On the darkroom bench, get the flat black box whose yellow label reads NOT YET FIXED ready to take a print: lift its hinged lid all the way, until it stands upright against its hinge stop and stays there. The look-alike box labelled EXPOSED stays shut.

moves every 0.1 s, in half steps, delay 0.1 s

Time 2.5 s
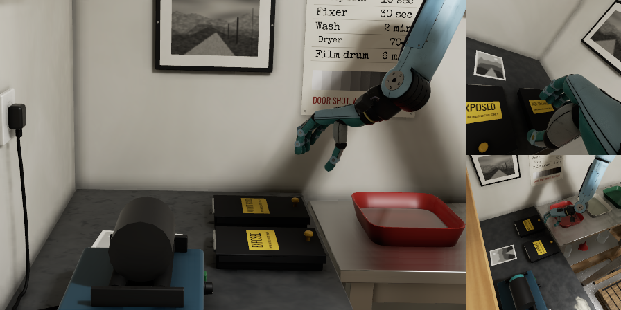C513 R546596644468594513422466552057t515511624i521583626m504583625r488583622l472586610e634476640

R519554643511468511500
R515558640511468511500
R513560639509468511500
R510564636508468510500
R505570636508468510500
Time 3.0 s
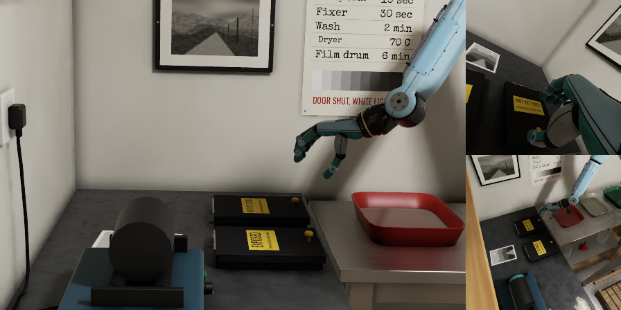C513 R548607671459591510415458531057t515511624i521583626m504583625r488583622l472586610e650496662

R503566620510470509500
R501558599509476507500
R501540566507484506500
R500522539
hold
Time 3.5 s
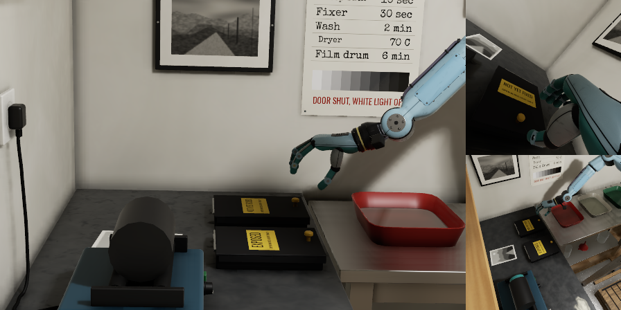C513 R548618689455589508413454516057t515511624i521583626m504583625r488583622l472586610e664519673

hold
hold
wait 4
R499496496
hold
hold
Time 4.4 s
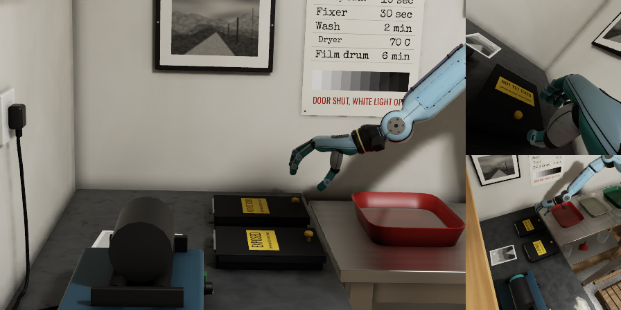C513 R548618690454588508413453515057t515511624i521583626m504583625r488583622l472586610e665521674

R501496497
hold
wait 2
R495522487
R489546478
R479572474
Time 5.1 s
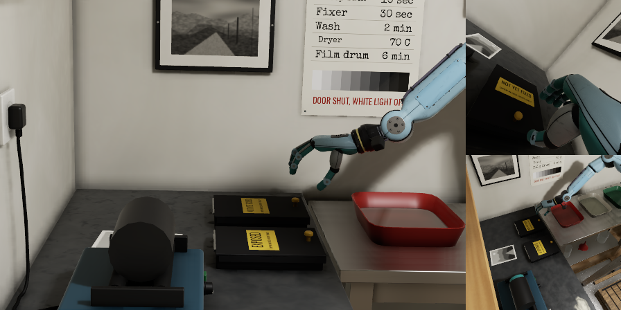C513 R548620689454588508413453515057t515511624i521583626m504583625r488583622l472586610e664522673

R472582479
R471576486
R473562492
R476538494
R481520497501502502500
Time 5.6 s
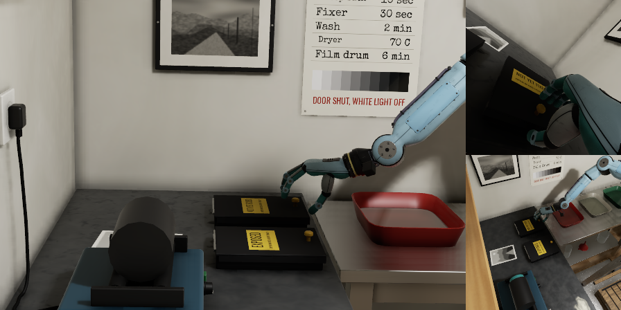C513 R542634686454588508413453515057t515511624i521583626m504583625r488583622l472586610e657535672

R486506497
hold
R497492499
R499486498
R501472497
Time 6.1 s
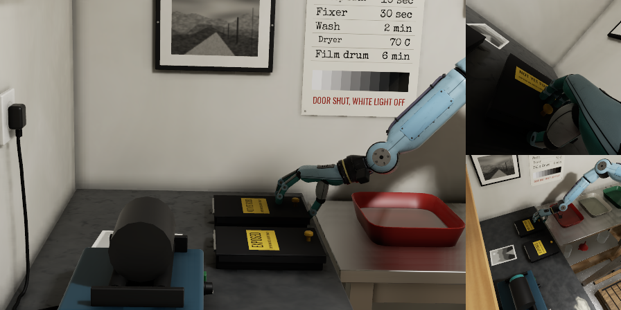C513 R540635686453588508413453516059t515509624i521583626m504583625r488583622l472586610e656536671

R501458497
R499438498t501503500
R495426498
R488412498t501504500
R481402497
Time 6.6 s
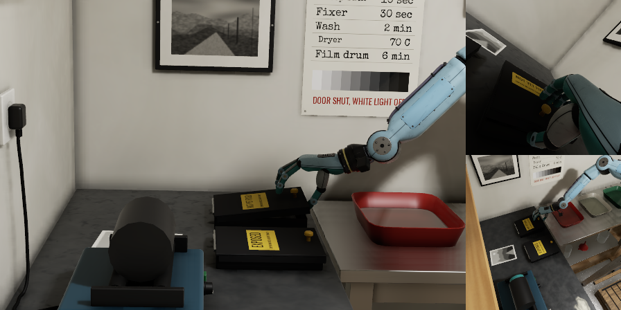C513 R540626686453588508413452516059t515509624i521583626m504583625r488583622l472586610e656526671

R471394497
R460392497501502502500
R445392498502504506500t500503500
R430394498502506506500
R418400499501506508500t500503500
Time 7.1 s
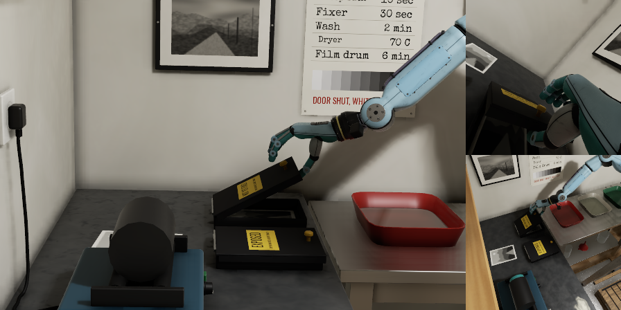C513 R533606686452587509414451517057t515511624i521583626m504583625r488583622l472586610e652511667

R407406499501506508500
R398418498501506508500
R390424499503506507500
R383436498502506506500
R382448496502508506500
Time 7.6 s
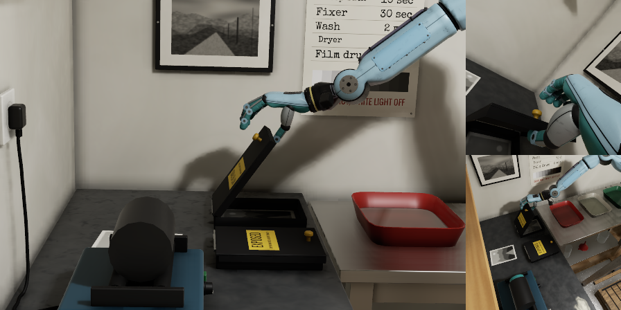C513 R513589686448585512417447519056t515512624i521583626m504583625r488583622l472586610e639507659

R386462494503508507500t500501500
R392474494503506507500t501500500
R400486493503506507500
R410498491t500499500
R425504491502504506500
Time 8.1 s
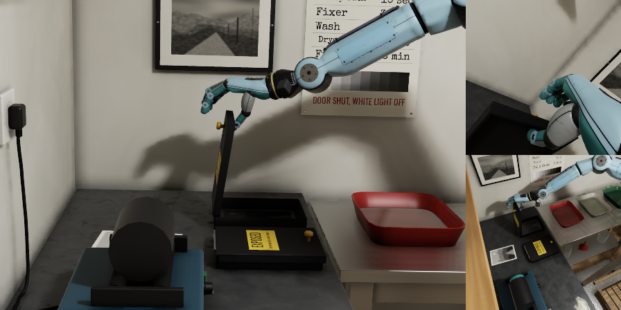C513 R491583686446583515420444522056t515512624i521583626m504583625r488583622l472586610e623517649

R439508492
R459508495501504504500
R473508496
Rt500499500
hold
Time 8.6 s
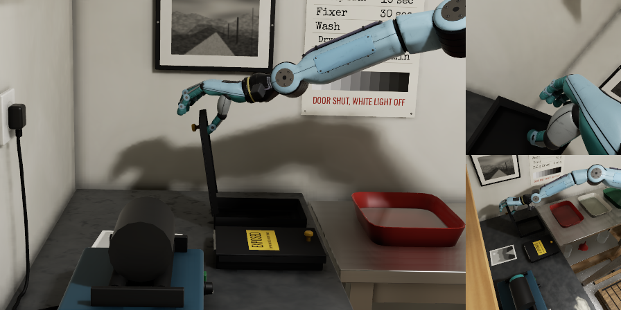C513 R481585685445582517422442524057t515511624i521583626m504583625r488583622l472586610e616526643

Rt501500500
hold
hold
R509480496500500500500t501497501i500504500m500504500r500504500l500504499
R522462496499500498500t502493501i500507500m500507500r500508500l500507498
R542436492499500496500t502488500i500510500m500510500r500511500l500509497
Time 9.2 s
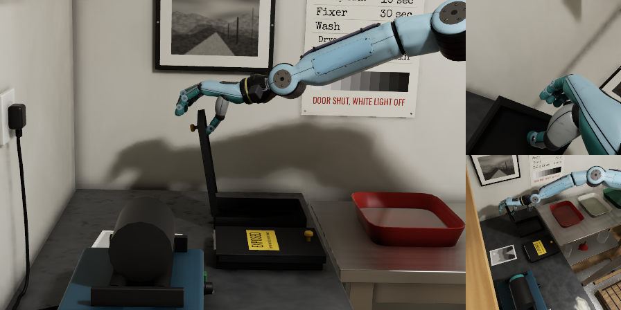C513 R481585684445582517422442524062t515508625i521585626m504585625r488585622l472588609e616524643

R564420487500500494500t500489500i500511500m500511500r500511500l500509497
R581414482499500492500t499489499i500509500m500511500r500511500l500509496
R594418477498500490500t499490499i500510500m500511500r500511500l500508496
R603426472496500489500t500492498i500508499m500510500r500510500l500506497
R606434464496500489500i500506499
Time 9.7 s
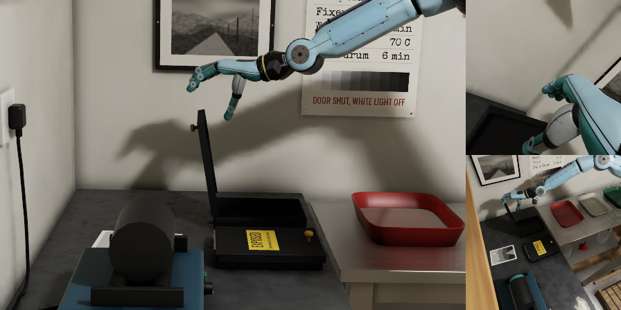C513 R493570681448584516420445524095t515491624i521601625m504602626r487603622l473599605e626495644

R611444460496500491500i500503499
R610452458496500491500t500499500
R601464462498500490500
R585472466
R557482475498498494500
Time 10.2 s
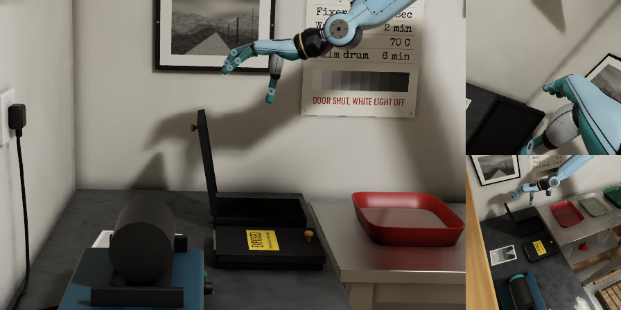C513 R514561675453587515417451526096t515487623i521603625m504607626r487607622l472604603e638473641

R531490485
hold
hold
hold
hold
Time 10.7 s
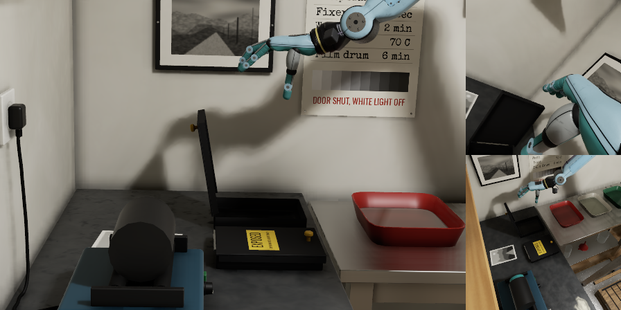C513 R519559672455588513416453525096t515488623i521603625m504607626r487607622l472604603e641470641

hold
hold
R502498499
hold
hold
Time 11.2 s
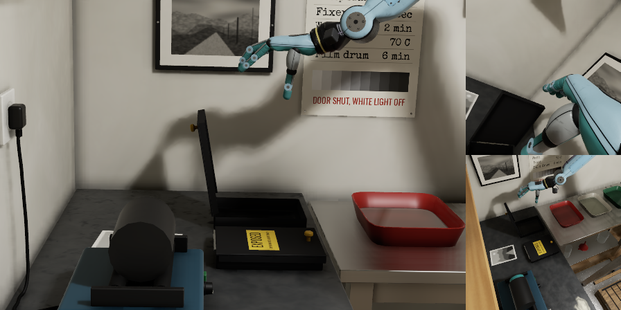C513 R519559672455588513416453525096t515488623i521603625m504607626r487607622l472604603e641471641

hold
hold
hold
hold
hold
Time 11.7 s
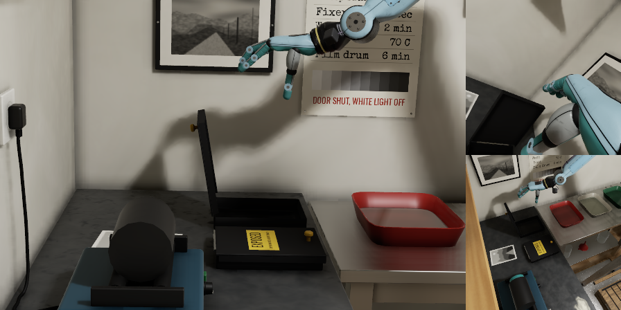C513 R519559672455588513416453525096t515488623i521603625m504607626r487607622l472604603e641471641

done
